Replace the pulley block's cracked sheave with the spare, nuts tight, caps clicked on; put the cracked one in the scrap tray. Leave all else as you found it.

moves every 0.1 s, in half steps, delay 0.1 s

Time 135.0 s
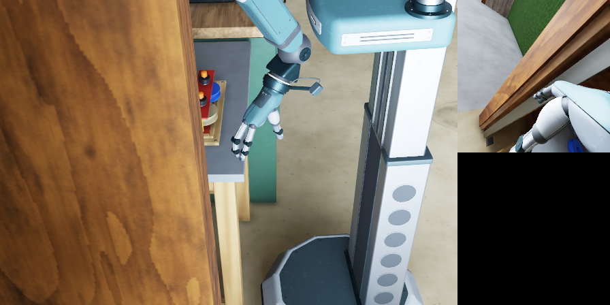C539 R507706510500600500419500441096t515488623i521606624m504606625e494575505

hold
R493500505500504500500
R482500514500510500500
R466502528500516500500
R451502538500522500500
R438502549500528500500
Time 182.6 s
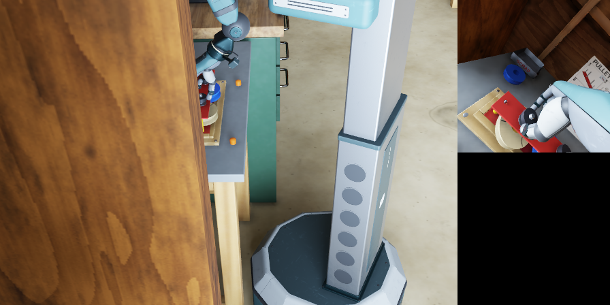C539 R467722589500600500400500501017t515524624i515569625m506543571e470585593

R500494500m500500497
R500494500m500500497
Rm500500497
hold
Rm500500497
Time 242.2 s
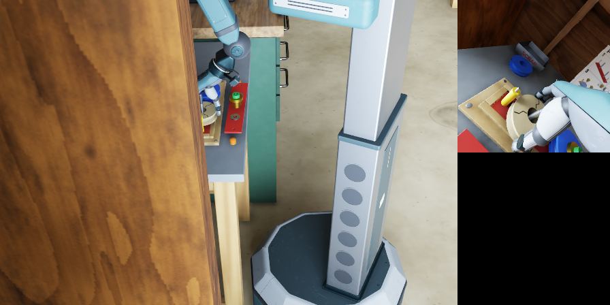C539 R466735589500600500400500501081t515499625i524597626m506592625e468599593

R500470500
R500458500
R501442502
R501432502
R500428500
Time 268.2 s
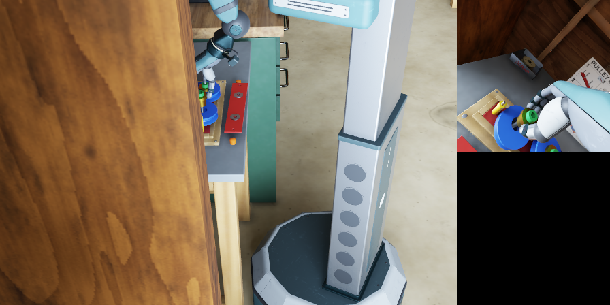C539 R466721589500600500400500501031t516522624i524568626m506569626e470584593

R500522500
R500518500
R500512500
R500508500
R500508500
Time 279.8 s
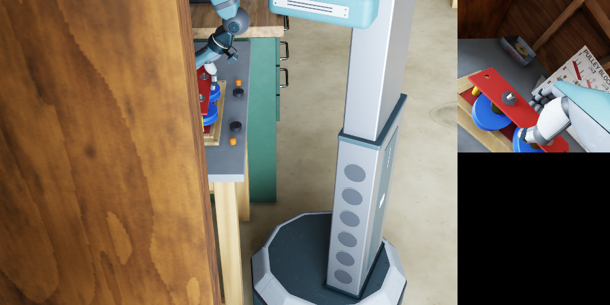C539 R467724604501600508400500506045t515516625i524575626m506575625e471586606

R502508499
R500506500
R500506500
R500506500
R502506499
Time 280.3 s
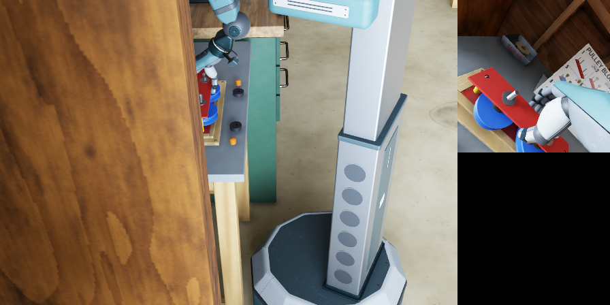C539 R467726604501600508400500505045t515516625i524575626m506575625e470589606

hold
R501498502
hold
hold
R500500500t500515498i500493499m499493498
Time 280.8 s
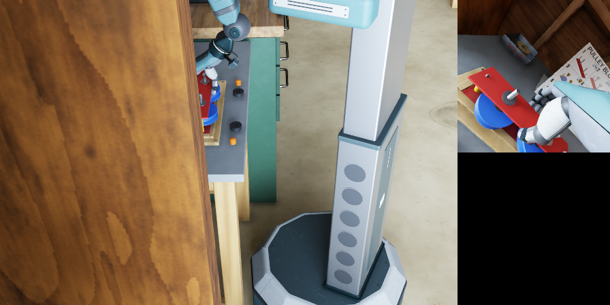C539 R467727604501600508400500506045t515515625i524575626m506575625e470590606

Rt500505500i500498500m500498500
Rt500499500i500501500m500501500
Rt500497500i500503500m500503500
Rt500496500i500505500m500505500
Rt500493500i500509500m500508500
Rt500496500i500506500
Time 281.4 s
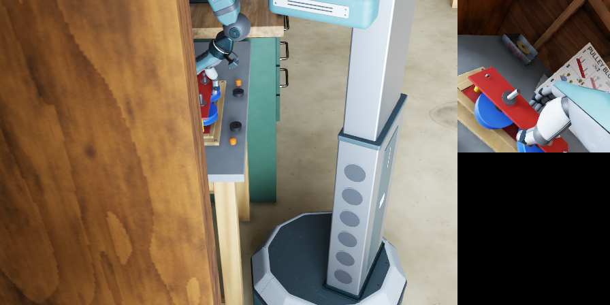C539 R467727604501600508400500506056t515510625i524582626m506581626e470590606

Rt500499500m500503500
hold
hold
R500480500t500505500i500496500m500495500
R500460500
R503448501m500495500
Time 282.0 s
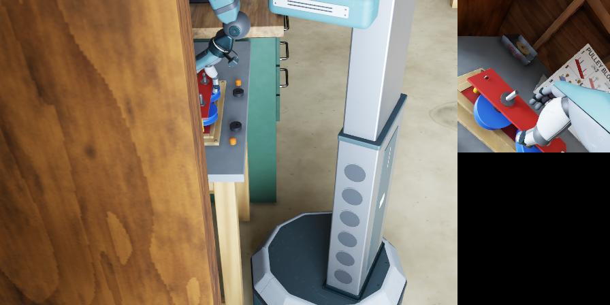C539 R467723604501600508400500506054t515512625i524582626m506581626e471586606

R506448504500502500500t500504500i500496500m500497500
R514460513498508501500t500501499i500499499m500499499
R526478524496514502500t500505499i500497499m500497499
R542492536496522500500t500502500m500498500
R555498546494528501500t500506500i500496500m500496500
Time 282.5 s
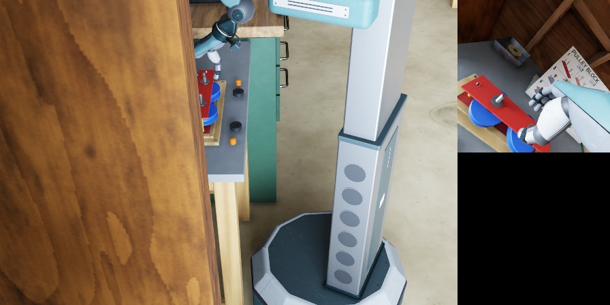C539 R472715608501600506401500515045t515517624i524578625m506577625e473578611

R562502554494534501500t500499500i500500501m500501500
R566506557494536502500
R565524555494536502500i500501500
R559546551496534502500
R545570539498526501500
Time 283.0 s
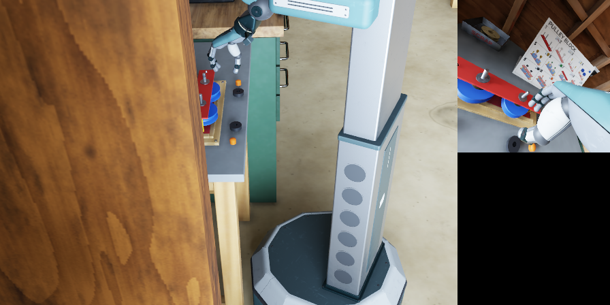C539 R488719621500600500411500545046t515516624i524577625m506577625e478589630

R531580526500516500500
R518568516500508500500
R511546510500504500500
R507522506500502500500
hold
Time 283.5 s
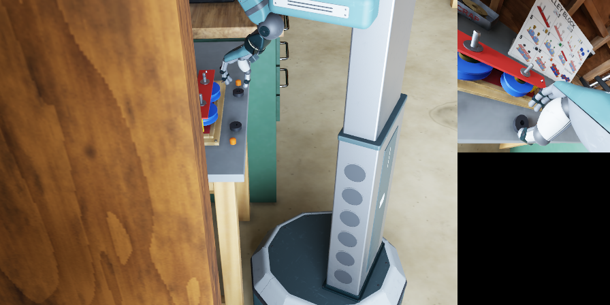C539 R493734625500600500415500552046t515516624i524577625m506577625e481605636

R501500502
R500500500
R500502500
R500512500500500500500
R501524502
R501528502
R500526500
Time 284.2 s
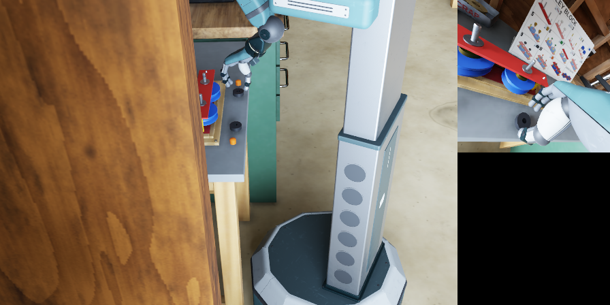C539 R493738625500600500415500552046t515516624i524577625m506577625e482609637

R500522500
R502520499
R500512500
hold
hold
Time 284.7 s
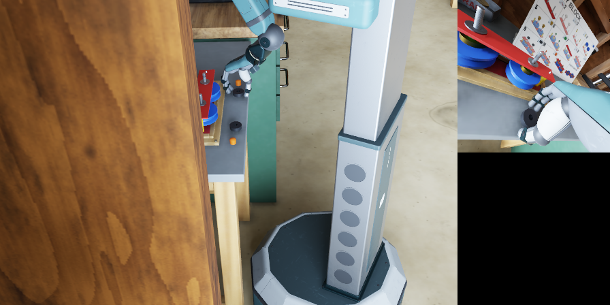C539 R493742625500600500415500552046t515516624i524577625m506577625e482613636

Rt500505500i500495500m500495500
hold
Rt500505500i500495500m500495500
Rt500504500i500495500m500496500
Rt500503500i500495500m500496500
Rt500503500i500495500m500496500
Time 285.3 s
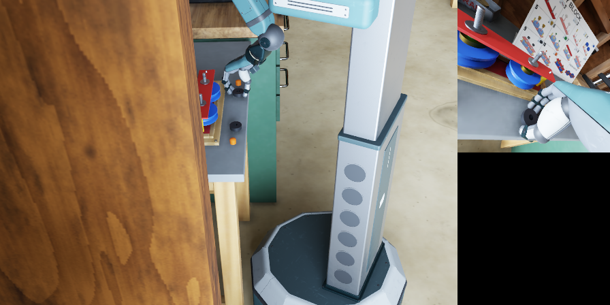C539 R493742625500600500415500552033t515522624i524570625m506571625e482613636

Rt500504500i500495500m500496500
Rt500499500i499500500m500495500
Rt500503500i500498500m500499500
Rt500508499i499496499m500498499
Rt501513497i499494498m500497498
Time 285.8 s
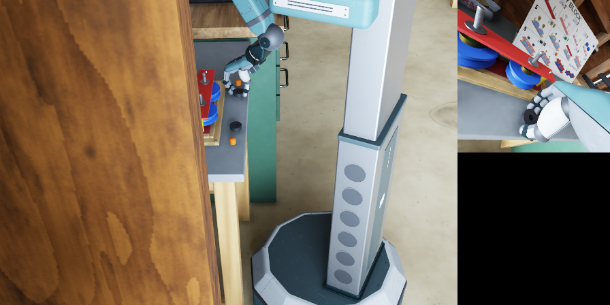C539 R493742625500600500415500552030t515522625i524567626m506567626e482613636

Rt500509498i499496499
Rt500510498i500494499m500495499
hold
hold
Rt501511498
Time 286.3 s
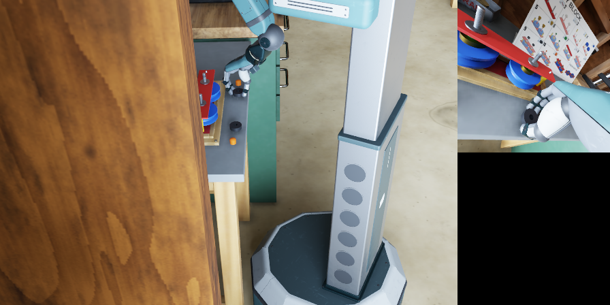C539 R493742625500600500415500552028t515524624i524566626m506567625e482613636

Rm500494498
R500496500t501512498
R500480500i499494498
R498460501t501512497
R490436498500498500500
R481418495500494500500t501513497
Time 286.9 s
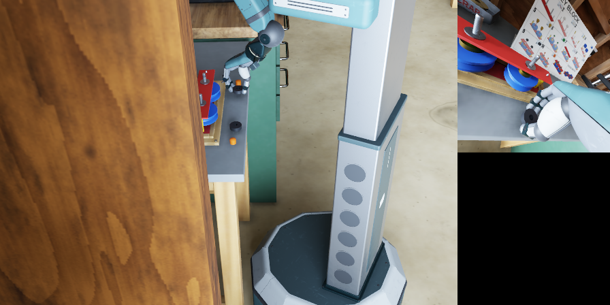C539 R493736625500600500415500552027t515524624i524566625m506567625e481605636

R470406491500490500500i498493498
R458406488500488500500t501514497m500493497
R436426484500484500500
R419454478500480500500
R420480476500482500500
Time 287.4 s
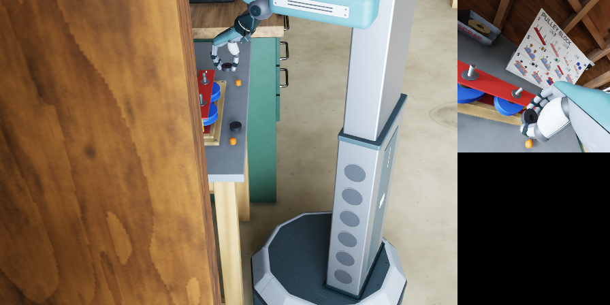C539 R481715622500600500409500542027t516524624i524566625m506567625e478579626

R432496479500486500500
R455506487500490500500
R473508492
R487506495
hold
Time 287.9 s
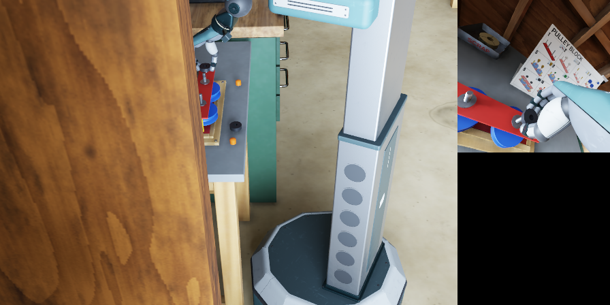C539 R468715619500600500406500533027t516524624i524566625m506567625e476577620

R499500498500500500500
hold
hold
R500504500
R500506500
R500508500
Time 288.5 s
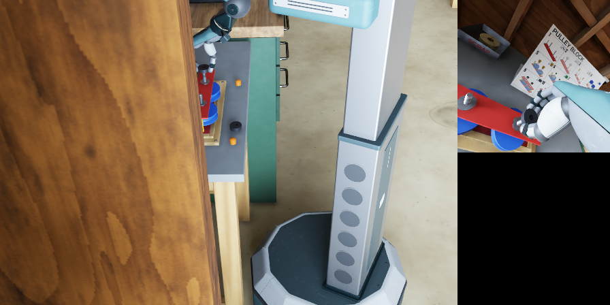C539 R468716618500600500406500533027t516524624i524566625m506567625e476578620

R500508500
R500508500
R500506500
R500504500
hold
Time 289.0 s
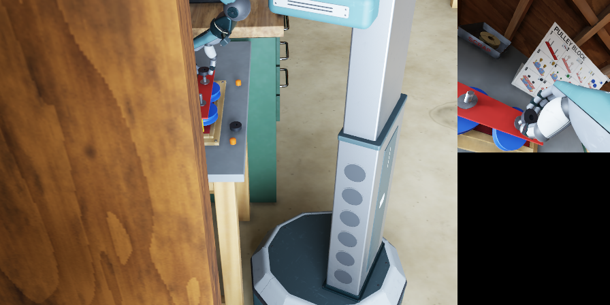C539 R468717618500600500406500533027t516524624i524566625m506567625e475579620

hold
hold
R500506500
R500512500
R500516500
R500516500
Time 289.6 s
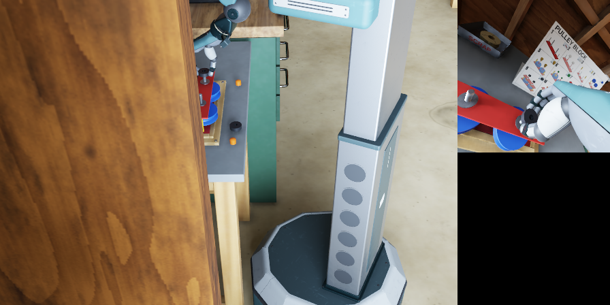C539 R468719618500600500406500533027t516524624i524566625m506567625e475582620

R500514500
R503512501
R503508501
hold
R500500500
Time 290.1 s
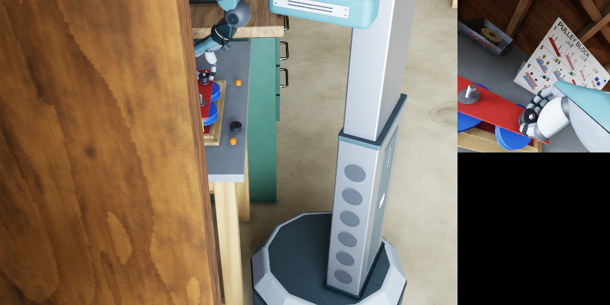C539 R468722618500600500406500533027t516524624i524566625m506567625e475584620

hold
Rt500510498i499495499m500495499
Rt500504500i500498500m500498500
Rt500499500i500501500m500501500
Rt500497500i500503500m500503500
Rt500495500i500505500m500505500
Rt499492500i500510500m500508500
Rt499496500i500507500
hold
